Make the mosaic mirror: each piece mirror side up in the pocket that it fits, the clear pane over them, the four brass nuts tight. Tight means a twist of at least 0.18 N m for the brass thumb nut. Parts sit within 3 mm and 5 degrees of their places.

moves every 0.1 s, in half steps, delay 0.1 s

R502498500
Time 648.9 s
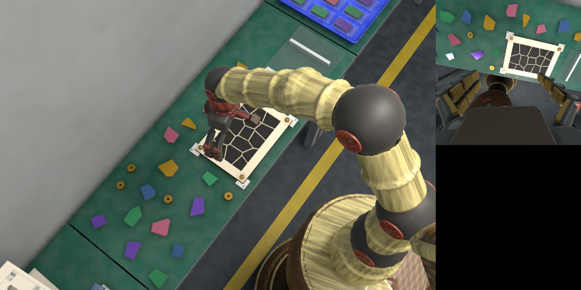C567 R495818390500600500539500592132e555681335

B498504500
B492513500
B486523500
B483527501
B485524501
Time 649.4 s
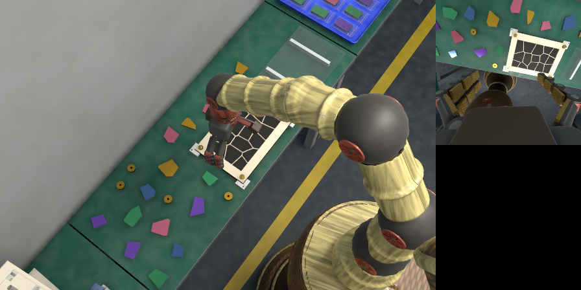C567 R496818382500600500539500592132e556681328

B491515500
hold
R499502513
hold
hold
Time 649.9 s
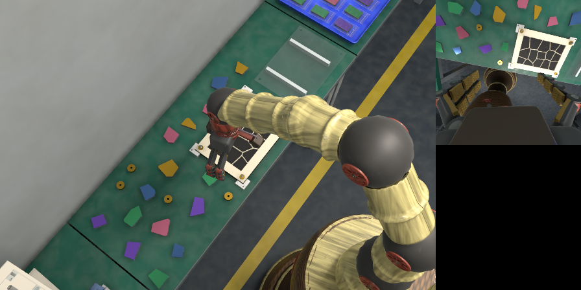C567 R496818377500600500539500592132e556682321

hold
hold
hold
hold
hold
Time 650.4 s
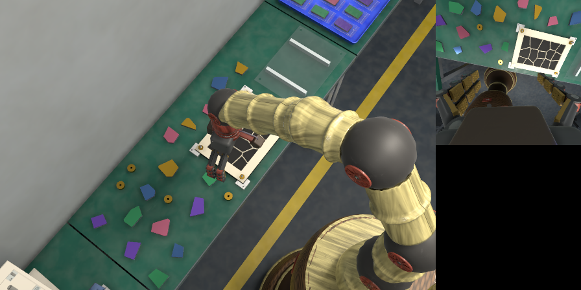C567 R497818375500600500539500592132e557681321

R501498498500500500460
R495506487500498500460
R486516475500496500460
R468534454500492500500
R453550435500488500500
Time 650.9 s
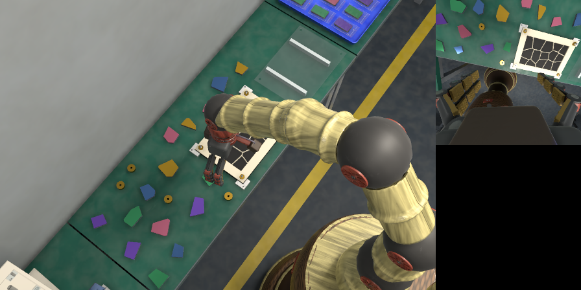C567 R494820372500600501537500593132e555682321

R446562423500486500460
R441564420499486502460
R443566417499484502460
R441566418499484502460
R441566418499486502460
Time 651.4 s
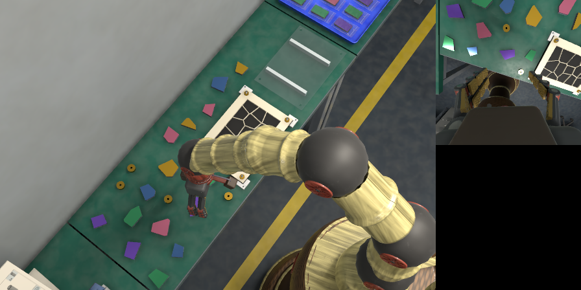C567 R480836354501600501526499596099e541688320

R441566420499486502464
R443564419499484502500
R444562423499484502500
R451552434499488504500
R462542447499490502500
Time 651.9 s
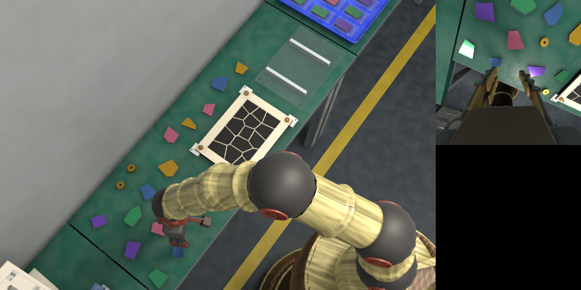C567 R463856330501600501512499599054e522700314

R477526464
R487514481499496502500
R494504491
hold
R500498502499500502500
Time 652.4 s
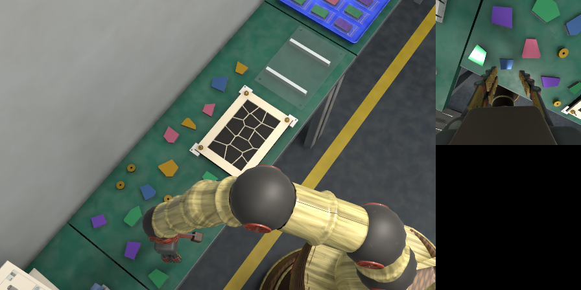C567 R457862323501600501507499600054e515705310

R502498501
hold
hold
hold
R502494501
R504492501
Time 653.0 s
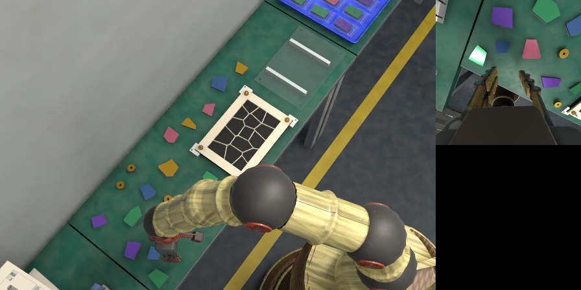C567 R457862323500600500507500600054e515705311

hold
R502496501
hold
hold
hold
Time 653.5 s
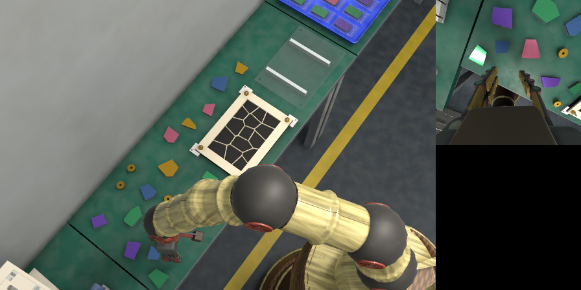C567 R458862323500600500507500600054e515705311

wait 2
R484498500
R461500499
R437500497500502500500
R426500493
R439498494500502500500
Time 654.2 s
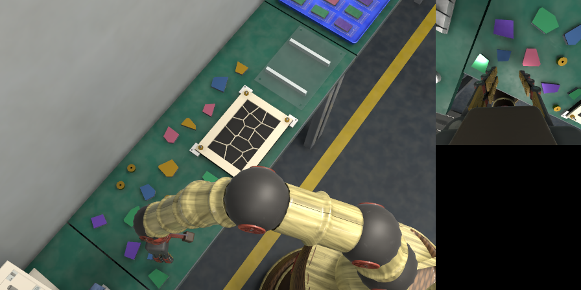C567 R450862322500600500508500600054e511708310

R464496496
R487494499
hold
hold
R502498501
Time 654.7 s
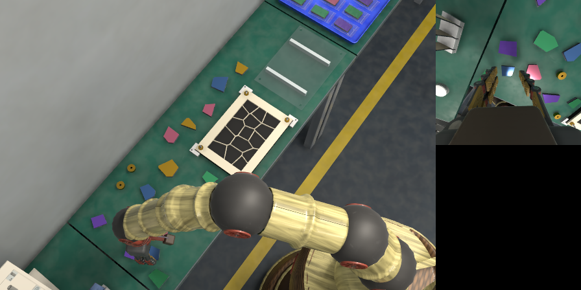C567 R440862321500600500509500600054e506712309

hold
hold
hold
hold
hold
R504508499
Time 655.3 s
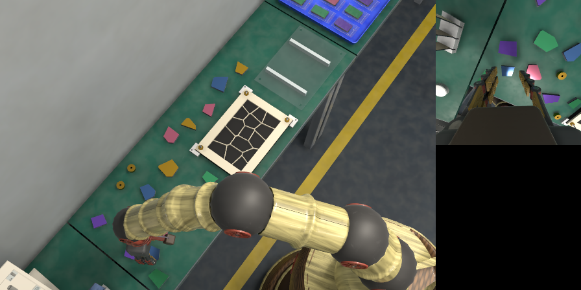C567 R440862321500600500509500600054e506712310

R504522499
R504532499
R502534500
R502526500
R504514499
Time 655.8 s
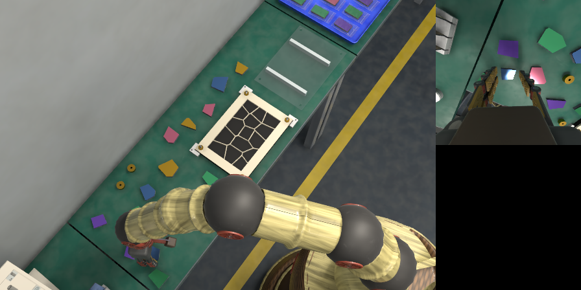C567 R440870321501600500509500600054e503716310

R502502501
R502498501
hold
hold
R502498500
R502500500
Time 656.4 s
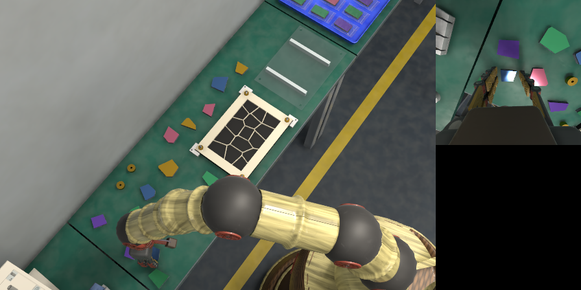C567 R440871321500600500509500600054e502717310

R502502501
R502502501
R504502501
R504502501
R504502501
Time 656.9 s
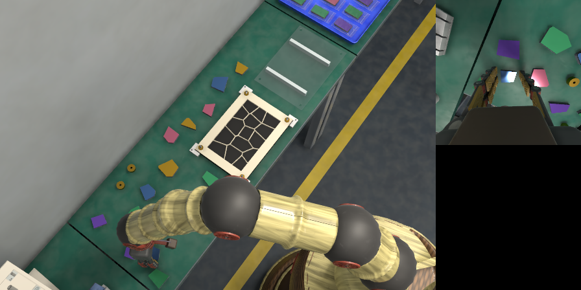C567 R440873321500600500509500600054e501718310

R502502501
R502496501
hold
hold
hold
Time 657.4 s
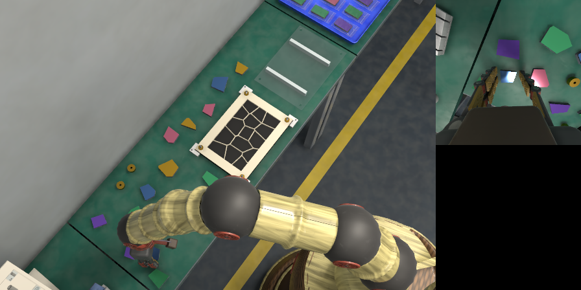C567 R440873321500600500509500600054e501718310

R502496500
hold
hold
R502492500
R502488500
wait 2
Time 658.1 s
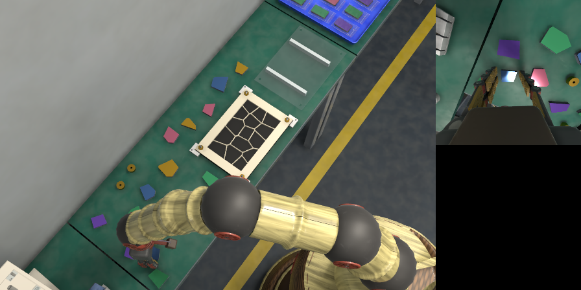C567 R440872321500600500509500600054e502718310

hold
R502496501500500500482
hold
hold
R502496500
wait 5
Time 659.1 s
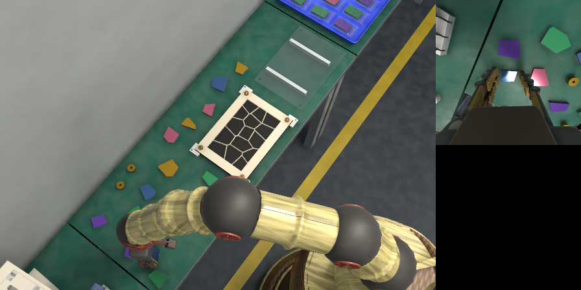C567 R440872320500600500509500600052e502718310

hold
hold
hold
R502478501500500500496
R508458506
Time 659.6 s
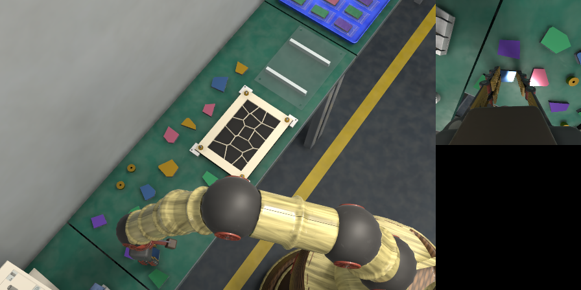C567 R440871320500600500509500600039e502718310

R528446530500506502500
R557452558500514500500
R578468582500520500500
R587488594500522498500
R592498597500522498500
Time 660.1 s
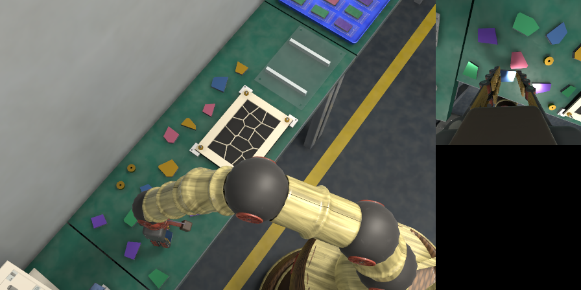C567 R452861334499600500520500598039e512708315

R594498599501522498500
R594496599502522500500
R594496597502524500500
R594498599501524498500
R594498599501522498500
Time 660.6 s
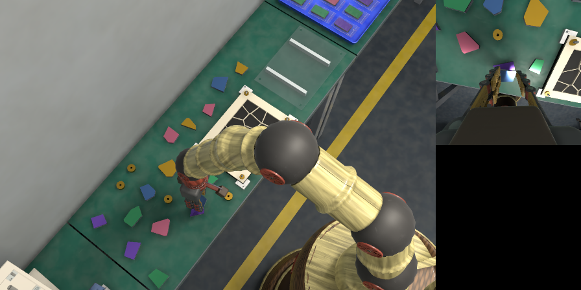C567 R474861358499600499538501592039e525703330

R592498597501522498500
R589498596503522497500
R578500584503520497500
R564502569502516500500
R544502547502510500500
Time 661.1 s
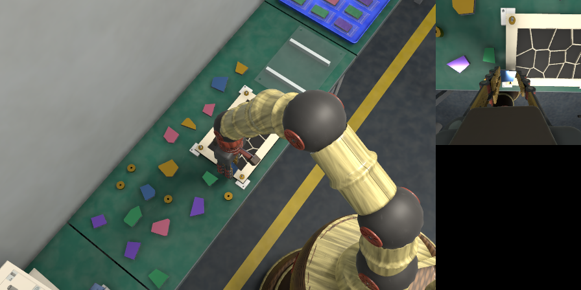C567 R500861385499600499557501582039e537703344

R527500528501506498500
R513498511501504498500
hold
hold
hold
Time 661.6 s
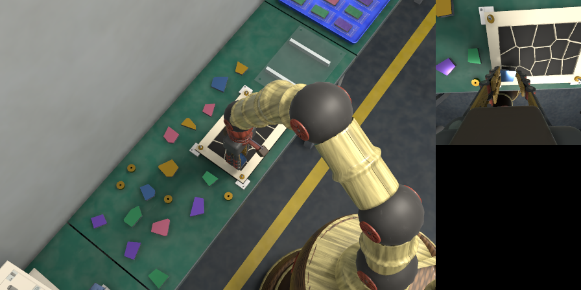C567 R505862391500600500561500579039e541704348

hold
hold
hold
R499498496
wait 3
R501496498
hold
hold
R502502500
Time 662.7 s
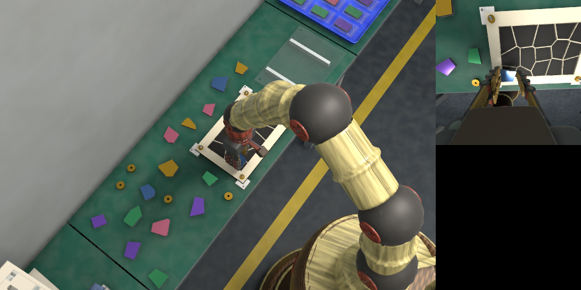C567 R505862391500600500561500579039e540704348

R502508501
R502514501
R502516500
R502516500
R501514498
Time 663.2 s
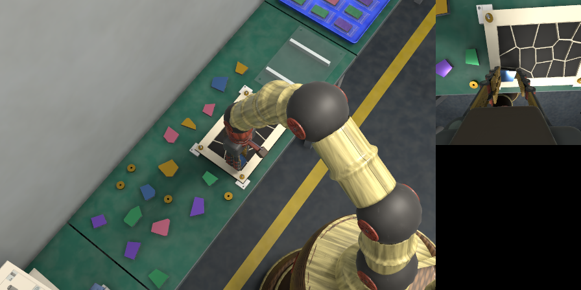C567 R505865391500600500561500579039e539706350

R501510498
R501504498
R501500498
hold
hold
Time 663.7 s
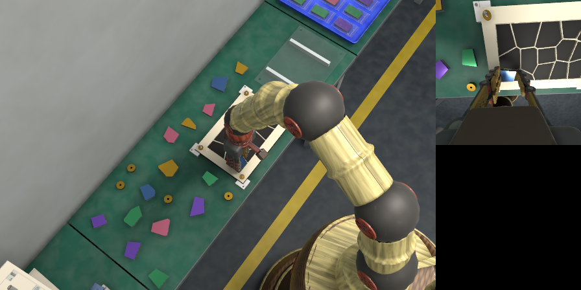C567 R505868391500600500561500579039e538708351

hold
R500496498500500500512
hold
hold
hold
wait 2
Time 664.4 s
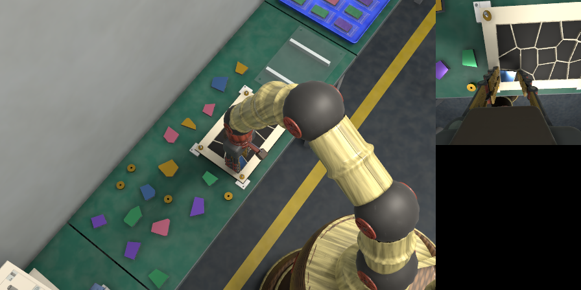C567 R505868391500600500561500579049e538708351

R501488498
R501474496502502500500
R486466477502518500500
R458470446500544500500
R435480421500566500500
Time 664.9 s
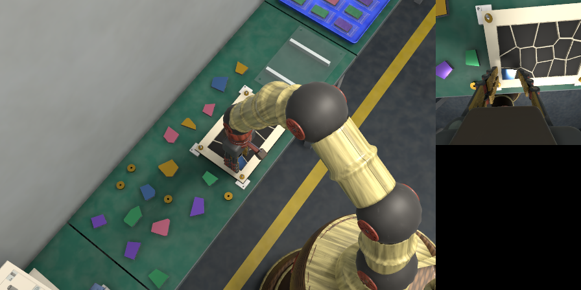C567 R504864390500600501565500576051e539705348

R426490407500578500500
R423498402500580500500
R423498403500580502500
R431498412499574502500
R443496425499564502500
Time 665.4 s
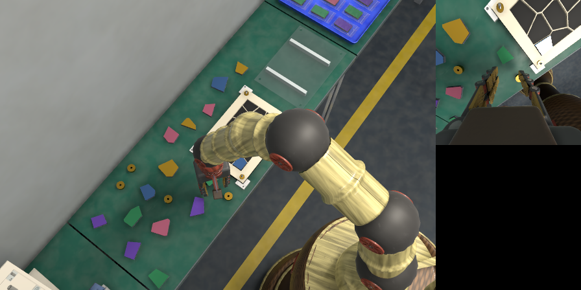C567 R484862366501600502599499517051e529703334

R458498446499548502500
R473498465499530502500
R487498482496516501500
hold
R500498500499502502500
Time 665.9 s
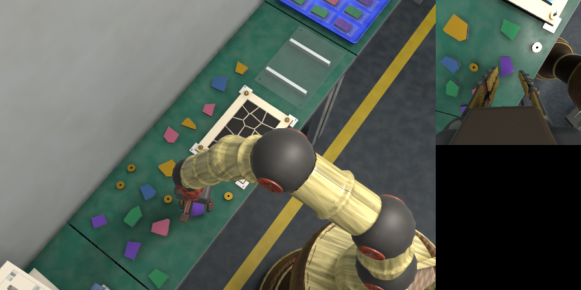C567 R473862353501600501598500478051e523704327

hold
hold
hold
hold
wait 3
R503496503
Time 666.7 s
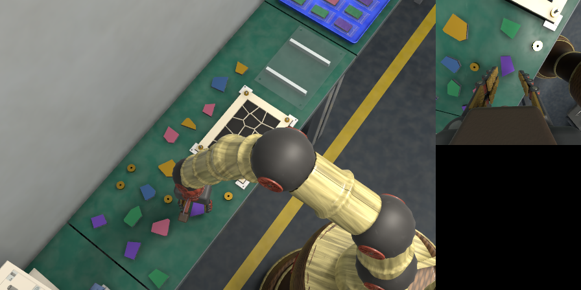C567 R473862353500600500597500477051e523704327

hold
hold
hold
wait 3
R502510501
R500522502
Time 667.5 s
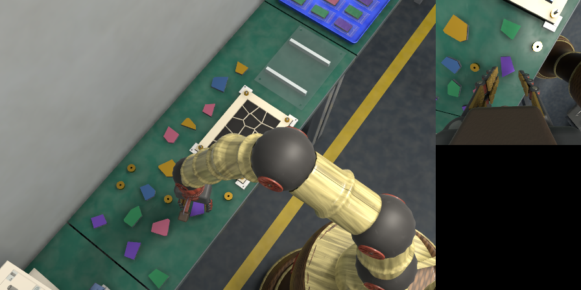C567 R473863353500600500597501477051e523704327

R500532502
R500534502
R502528500
R500514500
R502504500
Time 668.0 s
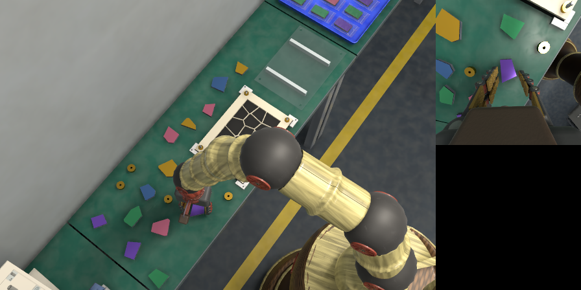C567 R473871353500600500597500477051e519710330

R504498499500500500500
hold
hold
R500498502500500500485
hold
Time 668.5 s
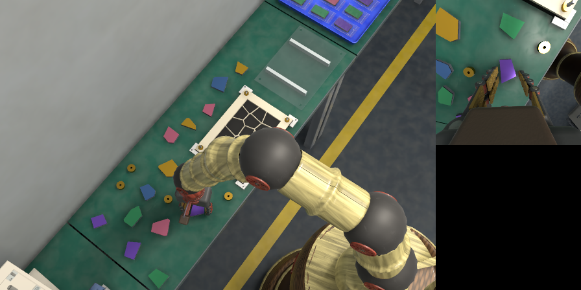C567 R473872353500600500597500477051e518710330

hold
hold
hold
hold
hold
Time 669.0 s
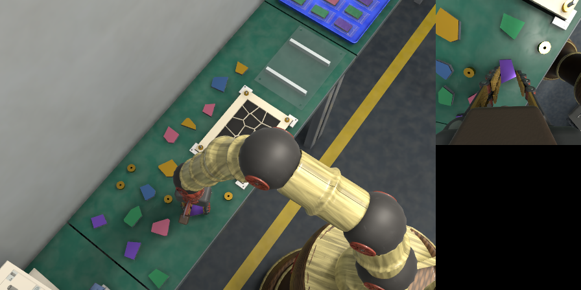C567 R473872353500600500597500477039e518710330

R502496500
R502494500500500500496
R502478500
R505460505500496500500
R515448537500476500500
R528450573500452500500
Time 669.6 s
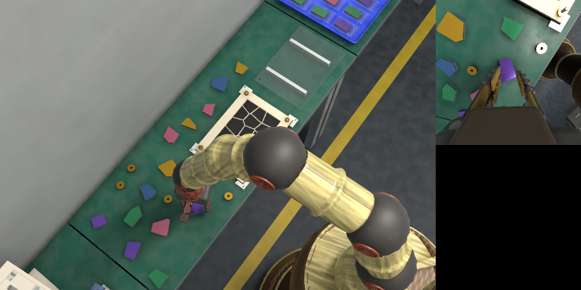C567 R473868354500600500598500478038e521708329

R540470604498432500500
R546490621500420500500
R548498628502414500500
R546500623502416500500
R543508607502426500500
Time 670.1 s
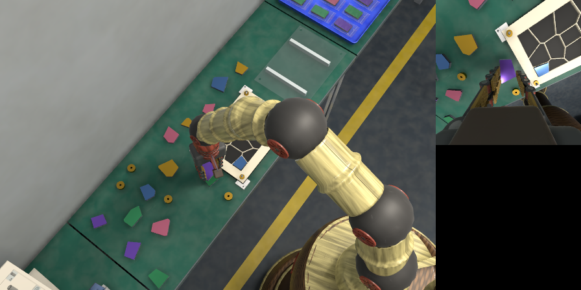C567 R484861384499600499588501547038e530706342

R535514586504440499500
R522512558504458499500
R512508534504474499500
R505504513502488500500
hold
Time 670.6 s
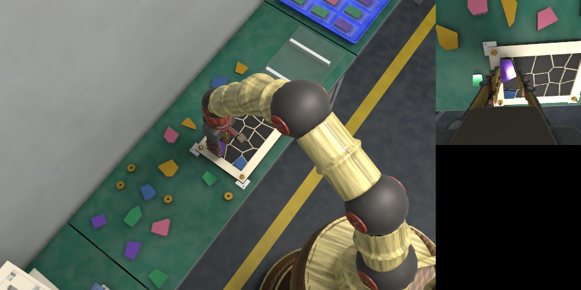C567 R491864402500600500562500578038e533711354

R501496498
hold
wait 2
R499496496
R499496494
hold
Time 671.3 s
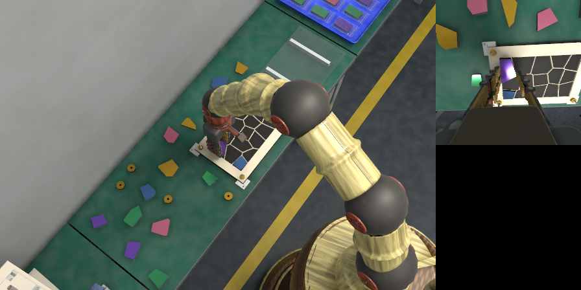C567 R491865402500600500561500579038e533712354

hold
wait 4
R502502500500498500500
R504506499
R504512499
R502512500
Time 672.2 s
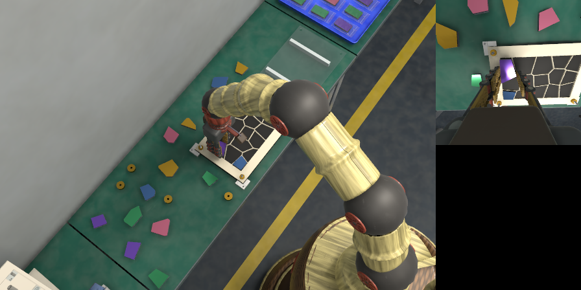C567 R491866402500600500560500580038e533712355

R501508498
R500502498
R501500498
hold
hold
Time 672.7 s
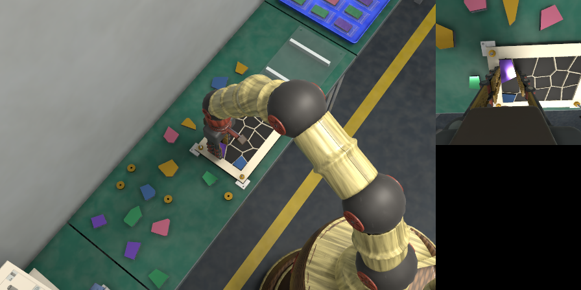C567 R491868402500600500560500580038e532714356

R501496498500500500515
hold
hold
hold
hold
hold
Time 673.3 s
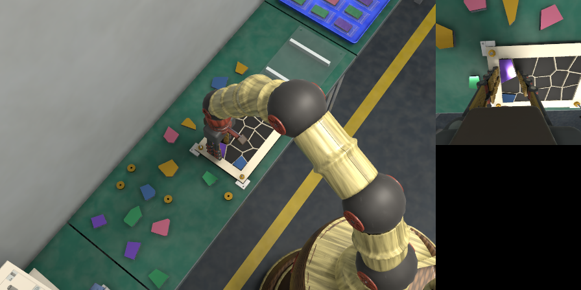C567 R491868402500600500560500580050e532714356

R500494498
R500482498
R494468499502506500500
R465466509502536500500
R431476519500568500500
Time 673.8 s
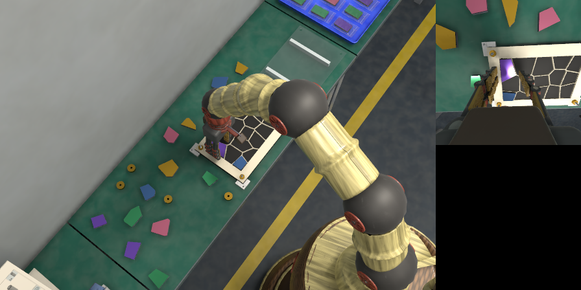C567 R490865403500600500562500579053e532712354

R408488527500586500500
R398494531500594500500
R400496528500596500500
R406496527500592502500
R421496521502580501500
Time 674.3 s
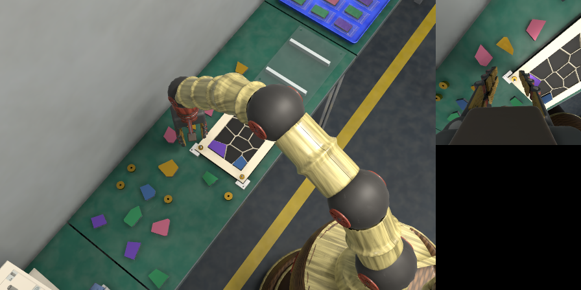C567 R469863409501600500598499522053e521721356

R436496516502566501500
R455496511500544502500
R475494506500526502500
R490496502500512502500
hold
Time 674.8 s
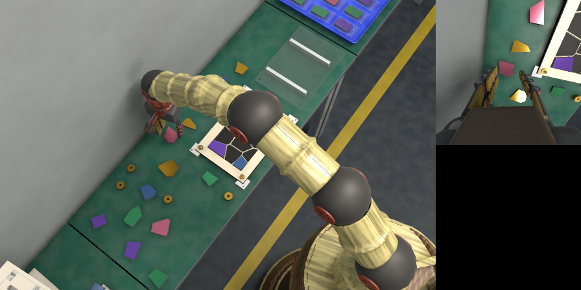C567 R451863414501600499593499463054e514729358

hold
hold
hold
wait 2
R501508498
R500522498
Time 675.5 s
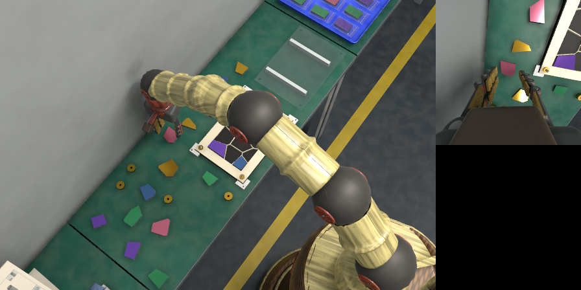C567 R450863415500600500592500460053e513729359

R500534498
R500536500
R501528498
R501516498
R501502498
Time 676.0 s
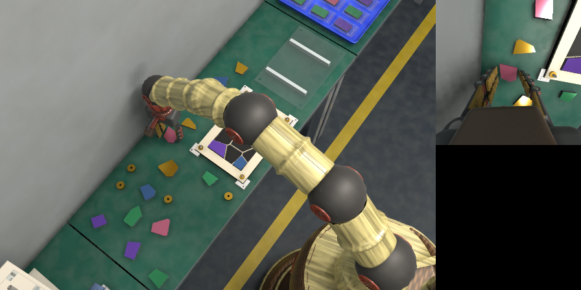C567 R450871415500600499592499460053e511735361

hold
R501496498
hold
hold
R501500498
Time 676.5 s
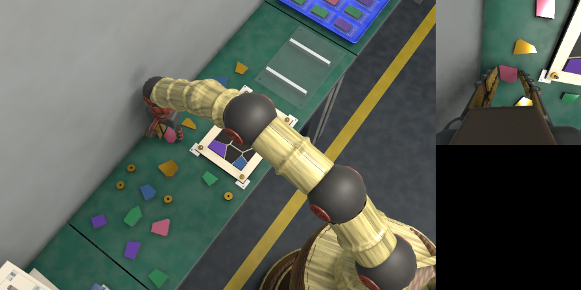C567 R450872415500600500592500460053e511736361

R501502498
R501502498
R501502498
R501496498
hold
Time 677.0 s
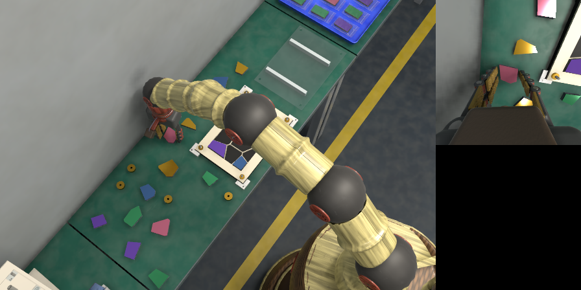C567 R450873415500600500592500460053e511736361

hold
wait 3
R501492498
R501486498
hold
hold
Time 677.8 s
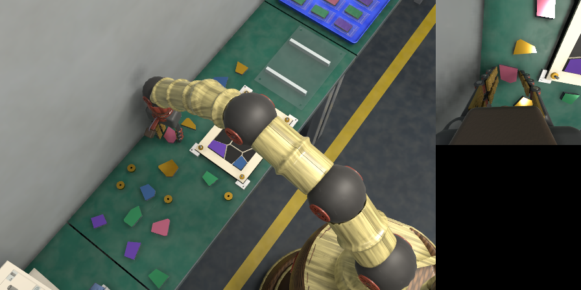C567 R450872415500600500592500460054e511735361

hold
hold
R501496496502500500486
hold
hold
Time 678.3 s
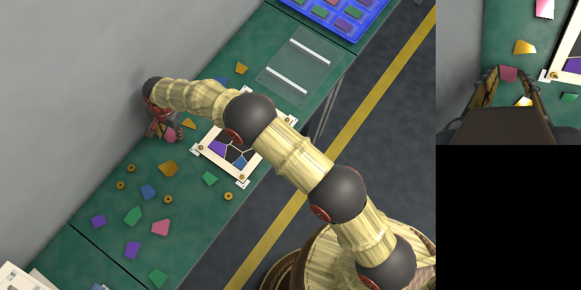C567 R450872415500600500592500460053e511735360

hold
hold
hold
hold
R501496498500500500496
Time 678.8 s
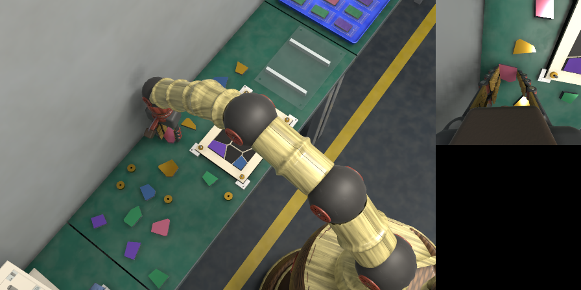C567 R450872415500600500592500460042e511735360

hold
hold
R500480500
R506464499
R528448495
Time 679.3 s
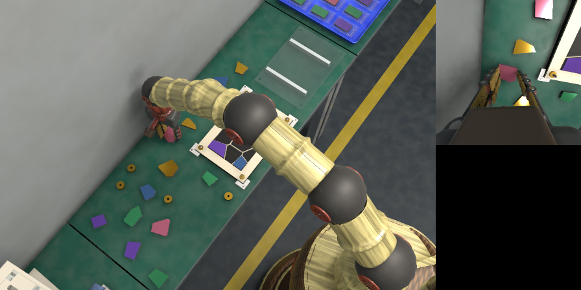C567 R450869415500600500592500460042e511734360

R559446490500502500500
R590460490500504500500
R613484489498506500500
R620498487498508499500
R620498487500508498500
